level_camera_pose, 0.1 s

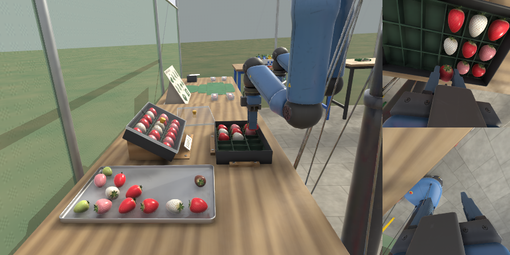R 432 331 1296, 0 100 0, 55 0 83, 71. L 226 343 967, 0 100 0, 6 0 100, 32. Base. Camera 421, -2 34 94, 100 5 0
R608583574500600500555500583071 L556586492500600500506500600032 B500500500

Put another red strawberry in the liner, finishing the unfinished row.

L556590492500600500507500600031
